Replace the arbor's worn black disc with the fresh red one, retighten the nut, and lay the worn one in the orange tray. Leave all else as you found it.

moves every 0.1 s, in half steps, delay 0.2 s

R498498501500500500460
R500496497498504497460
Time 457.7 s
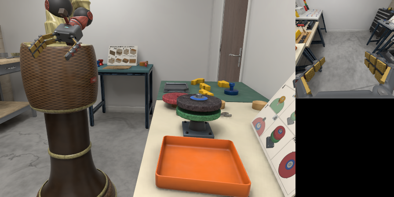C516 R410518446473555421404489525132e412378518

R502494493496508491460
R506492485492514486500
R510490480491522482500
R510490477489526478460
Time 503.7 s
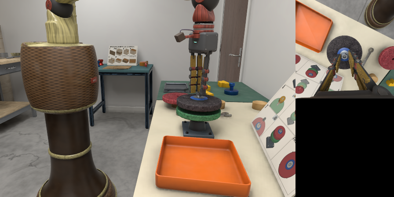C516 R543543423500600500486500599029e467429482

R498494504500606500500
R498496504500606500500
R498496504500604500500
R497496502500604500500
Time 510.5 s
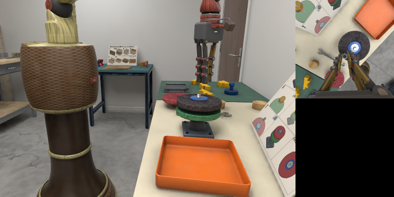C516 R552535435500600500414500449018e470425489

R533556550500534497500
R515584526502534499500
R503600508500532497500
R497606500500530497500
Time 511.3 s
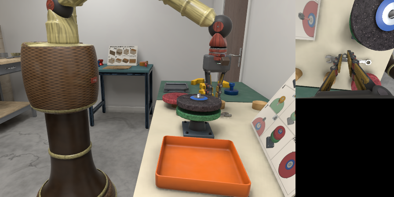C516 R565565451499600501400499496018e481448495

R494524502
R497508502
hold
R498496501
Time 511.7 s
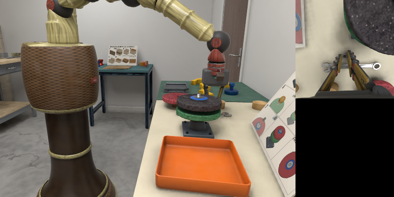C516 R564576451500600500400500506018e482456494

hold
R496496501500502500540
R497496502500502500540
R497496502500500500540
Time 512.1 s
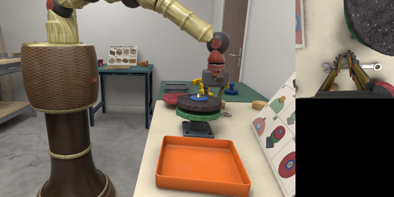C516 R565576451500600500400500506018e482457494

R497496502500500500540
R497496502499500498540
R497496502499500498540
hold
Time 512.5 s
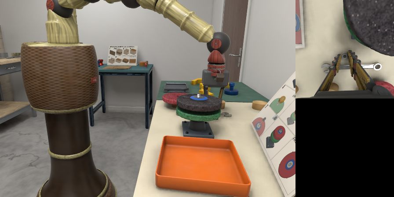C516 R564577451500600501400500507030e482457494

hold
hold
hold
R497492502
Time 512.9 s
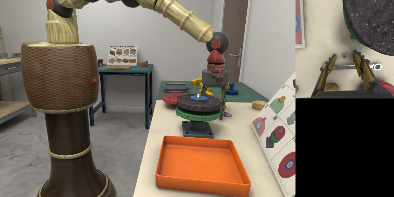C516 R564577451501600500400501507065e482456494

R497474502500502500500
R497452502500506500500
R497426502500512500500
R497408502500516500500
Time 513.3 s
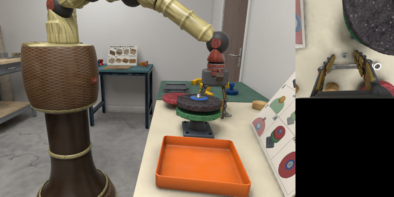C516 R564575451500600500400500507070e481455495

R497396502500518500500
R496394501501520502500
R493394498501522502500
R490400490500524503500
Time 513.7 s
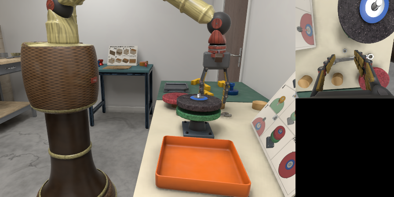C516 R564557451501600500402501518070e479440496

R469424466500526503500
R448452441501526502500
R438478424503524500500
R435492416500522500500
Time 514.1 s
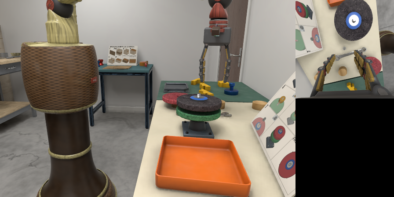C516 R560536446500600500408500538070e473425493

R433504420500522500500
R439510428500522500500
R461532454498520501500
R482552483498516501500
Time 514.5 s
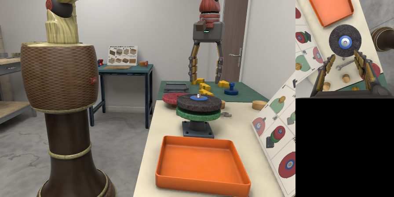C516 R548535430501600501415500552070e468424486

R496552501498510501500
R498534504
R498512504
hold
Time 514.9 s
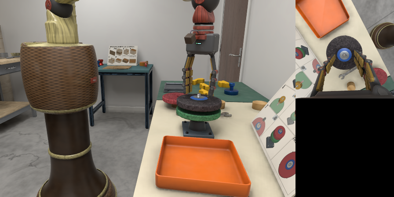C516 R543546423500600501422500562070e467431481

R497494502
hold
hold
hold
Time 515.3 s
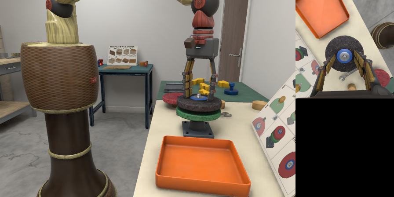C516 R543547423500600500422500562070e467431481

hold
R501494504
hold
hold
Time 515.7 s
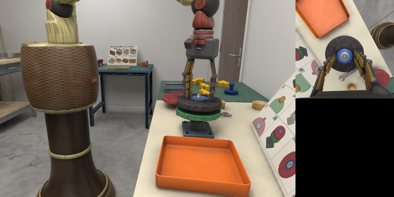C516 R543547423500600500422500562070e467432481

hold
R497496502500500500480
hold
hold
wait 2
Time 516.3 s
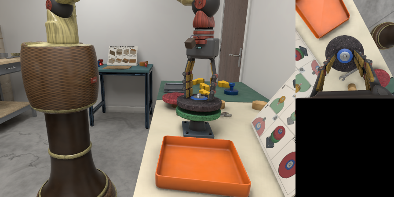C516 R543547423500600500422500562070e467432481

hold
hold
hold
R498490504500500500492
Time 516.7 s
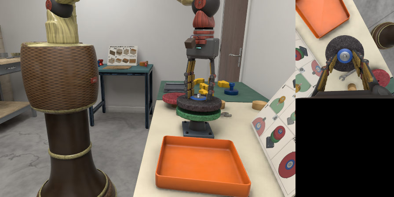C516 R543547423500600500422500562057e467432481

R498478504
R498466504
R498462504
R493460508
